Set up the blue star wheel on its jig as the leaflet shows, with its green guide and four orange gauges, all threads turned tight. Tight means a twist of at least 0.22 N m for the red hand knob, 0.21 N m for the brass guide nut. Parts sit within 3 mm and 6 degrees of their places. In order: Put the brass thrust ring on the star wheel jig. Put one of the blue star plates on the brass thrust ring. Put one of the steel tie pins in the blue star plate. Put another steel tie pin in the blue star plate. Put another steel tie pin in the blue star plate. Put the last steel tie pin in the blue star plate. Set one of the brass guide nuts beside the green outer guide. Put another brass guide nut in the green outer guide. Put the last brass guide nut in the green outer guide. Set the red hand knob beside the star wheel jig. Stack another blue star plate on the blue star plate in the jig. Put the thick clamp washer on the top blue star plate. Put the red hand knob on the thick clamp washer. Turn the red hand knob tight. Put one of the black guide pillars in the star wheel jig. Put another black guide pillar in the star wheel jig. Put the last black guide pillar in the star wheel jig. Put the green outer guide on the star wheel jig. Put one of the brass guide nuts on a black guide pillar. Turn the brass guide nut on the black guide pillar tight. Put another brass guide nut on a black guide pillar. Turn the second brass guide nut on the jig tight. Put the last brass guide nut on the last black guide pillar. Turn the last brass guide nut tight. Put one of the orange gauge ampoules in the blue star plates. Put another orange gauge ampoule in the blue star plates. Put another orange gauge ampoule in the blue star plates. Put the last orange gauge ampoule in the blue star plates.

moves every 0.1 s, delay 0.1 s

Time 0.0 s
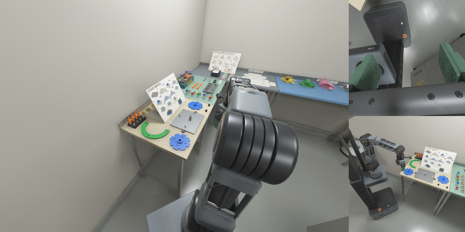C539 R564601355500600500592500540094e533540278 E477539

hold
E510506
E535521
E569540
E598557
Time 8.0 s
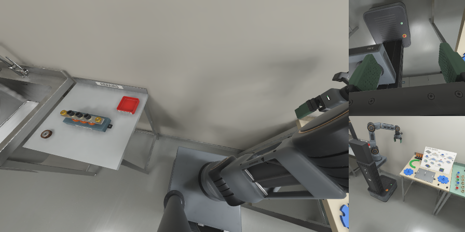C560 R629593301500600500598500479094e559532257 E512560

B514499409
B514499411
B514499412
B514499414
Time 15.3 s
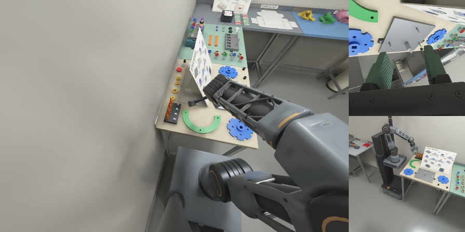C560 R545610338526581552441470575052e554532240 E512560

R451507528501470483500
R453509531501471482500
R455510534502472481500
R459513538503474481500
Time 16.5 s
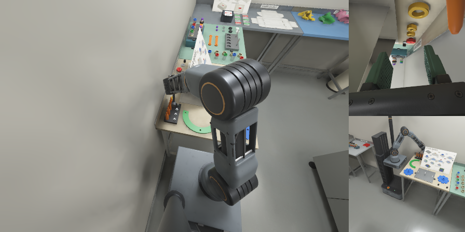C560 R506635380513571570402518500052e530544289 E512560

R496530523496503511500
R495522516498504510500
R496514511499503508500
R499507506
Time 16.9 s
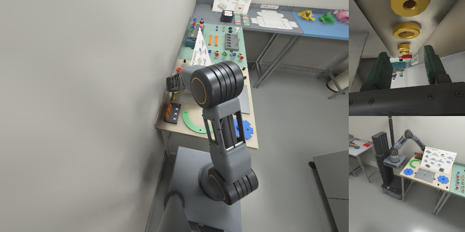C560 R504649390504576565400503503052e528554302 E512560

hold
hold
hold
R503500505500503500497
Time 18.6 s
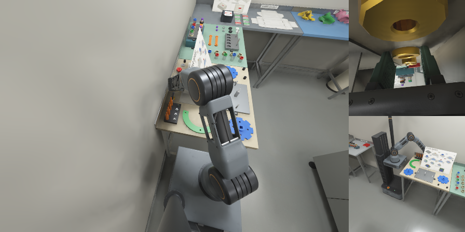C560 R507656396508577563401500512040e527560307 E512560

R500501500500500500490
R500501500500500500490
R500501500500500500490
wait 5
R500501500500500500510
hold
hold
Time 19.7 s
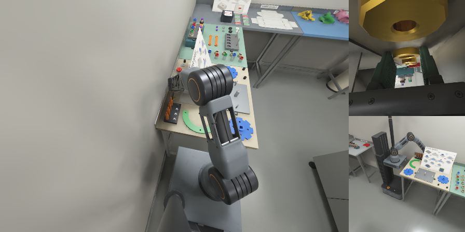C560 R507656396508577564401500512043e527560307 E512560

hold
hold
hold
R500500502
R500499506
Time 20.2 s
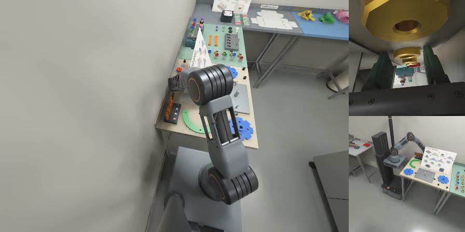C560 R507656396508577564401500512050e527560307 E512560

R501499509
R501499508
R501499506
hold
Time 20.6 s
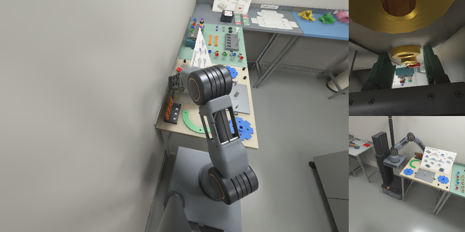C560 R507656399508577563401500512050e528561308 E512560

R500500501
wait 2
R500500500500500500460
R500500500500500500460
R500500500500500500460
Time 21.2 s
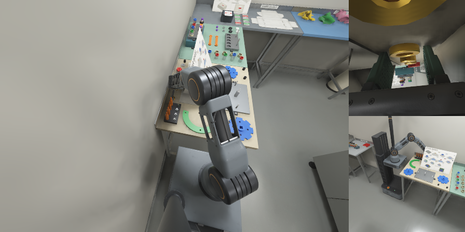C560 R507655400508577563401500512050e528561309 E512560

R500500500500500500460
R500500500500500500490
R500500500500500500490
R500500500500500500490
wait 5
R500494497501499499500
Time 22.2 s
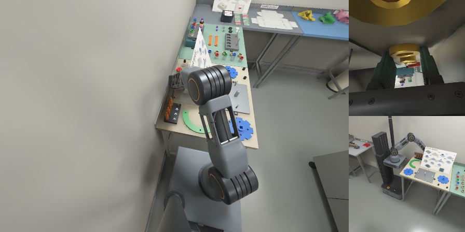C560 R507656400508577563401500512040e528561309 E512560

R500488493501496498500
R499480483501491495500
R499475473501487492500
R500470463501485490500
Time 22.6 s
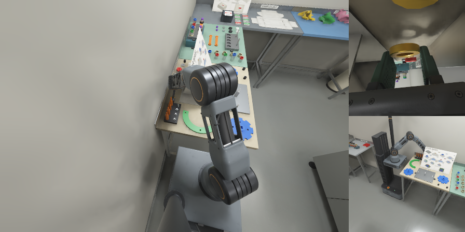C560 R507650394506576565400505503040e528557305 E512560

R503469457501485488500
R505469454502488487500
R508469453502491487500
R513471452502494488500
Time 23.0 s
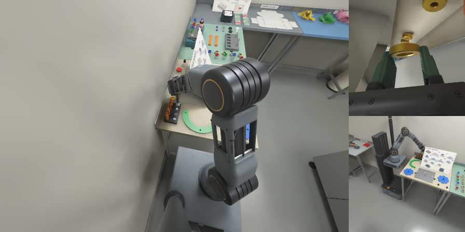C560 R509635374506572569405525483040e534541285 E512560

R519473453501497489500
R527478456499501492500
R535483459497505494500
R544490466495509498500
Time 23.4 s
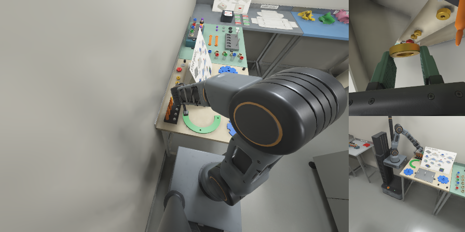C560 R519625355515571569408536482040e542533266 E512560

R551496474494512501500
R556500485495515504500
R558503495496517505500
R558505505498517505500
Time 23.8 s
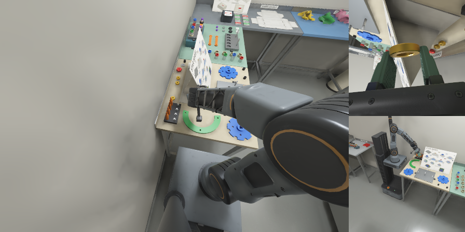C560 R538624348523576561405532495040e548531257 E512560

R558505511499517504500
R557505515500518504500
R557505519501519504500
R555506522502520503500
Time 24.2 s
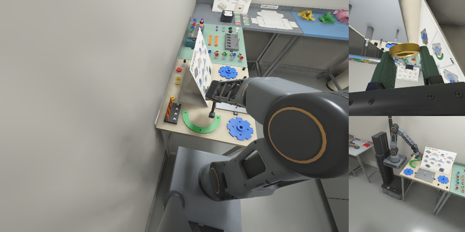C560 R565627354533579552406525522040e550532264 E512560

R554506524502521503500
R554506526504523503500
R553506527505525503500
R551507527507528504500
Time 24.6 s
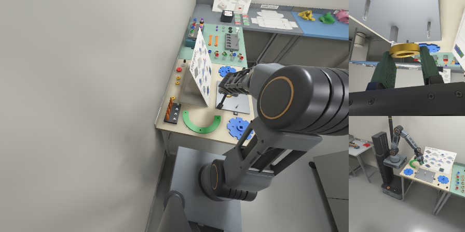C560 R587630364544579543416519552040e555536279 E512560

R549507528508530504500
R544506527509529504500
R536505524510526504500
R525504517508520503500
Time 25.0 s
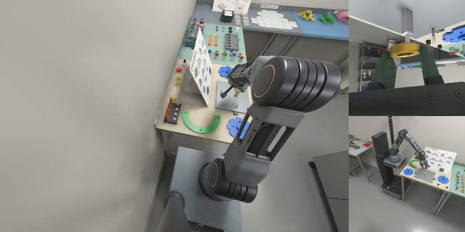C560 R603632374554577533440508579040e560542290 E512560

R515503511505513502500
R508502505503506501500
hold
hold
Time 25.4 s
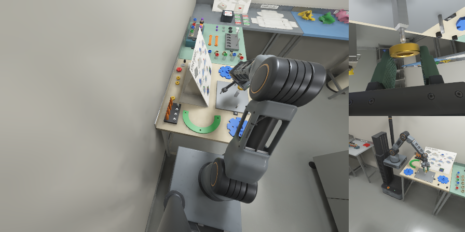C560 R609633378557577530453500588040e563547296 E512560

hold
R500505500500501500500
R500511499
R500517499
R500519500
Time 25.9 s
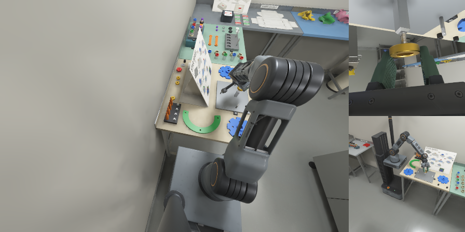C560 R609636378557577529454501589040e563548298 E512560

R500521500
R500521500
R500521500
R500520500
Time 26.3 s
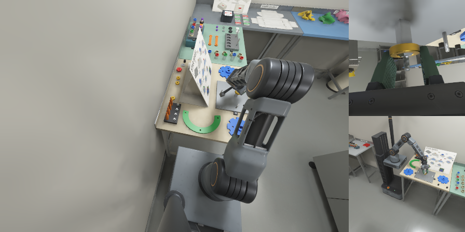C560 R609645378557577530454500589040e564552302 E512560

R500518500
R500514499
R500507500
hold
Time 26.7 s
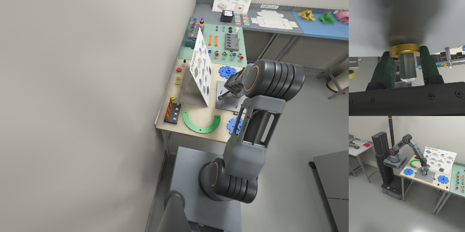C560 R609652378557577530454500589040e565555305 E512560

hold
R500500500500500500510
hold
hold
hold
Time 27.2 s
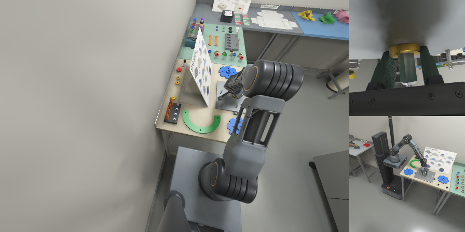C560 R609652378557577530454500589048e565555305 E512560

hold
hold
R500494500
R500487500
R500475499
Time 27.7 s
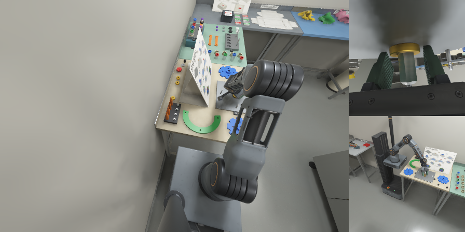C560 R609651378557577530454500589050e565553304 E512560

R500465498500500501508
R498465488499501504500
R496472476498502508500
R493487462496504512500
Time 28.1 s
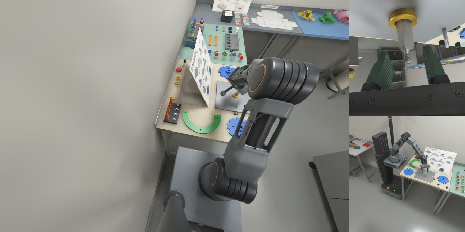C560 R609639376555578529454500589053e564548297 E512560

R492501453495505515500
R491510448495506517500
R491512447494506518500
R490513447493506517500
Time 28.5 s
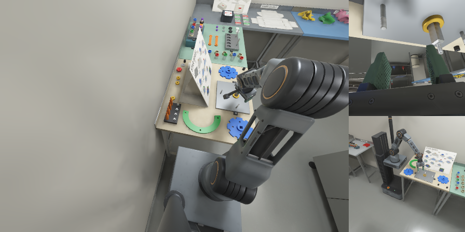C560 R605638355537591520462496592058e563539282 E512560

R490514447493506517500
R490515447493507517500
R491515448493507516500
R492515453493506514500
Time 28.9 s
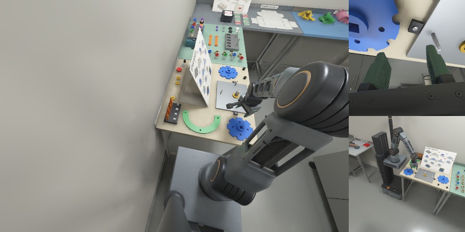C560 R601644333515598508471496596058e564536274 E512560

R493515461494505512500
R495513474496503508500
R497510485497502505500
R498506494
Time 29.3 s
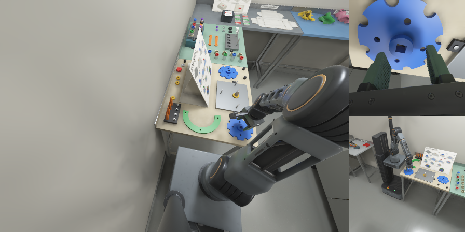C560 R598649319502600501477499597058e565536272 E512560

R499502498
hold
hold
R501506500
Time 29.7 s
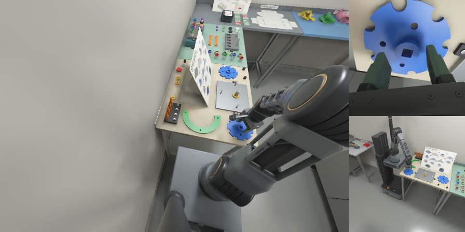C560 R598650317500600500478500598058e566536273 E512560

R501511501
R501514500
R500513500
R500508500
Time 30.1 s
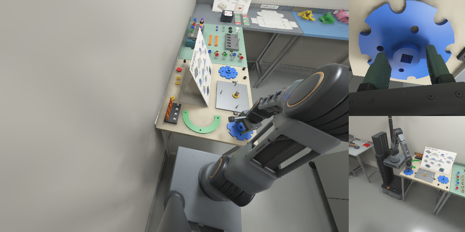C560 R598655317500600500478500598058e569538276 E512560

hold
R500500500
R500500500500500500460
R500500500500500500460
R500500500500500500460
hold
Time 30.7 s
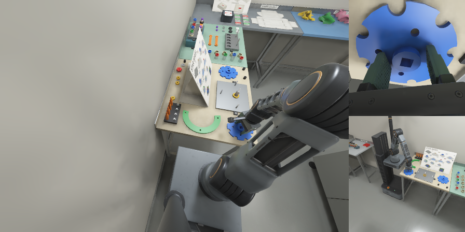C560 R598656318500600500478500598058e569538277 E512560

hold
R500500500500500500460
R500500500500500500460
R500499500500500500490
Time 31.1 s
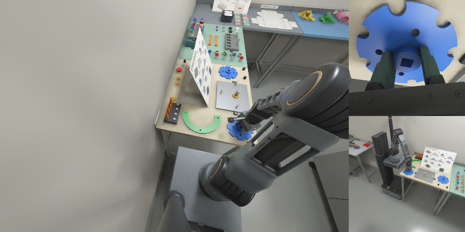C560 R598656318500600500478500598042e569538277 E512560

R500499500500500500490
R500500500500500500490
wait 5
R500494500
R500487502
R501476510
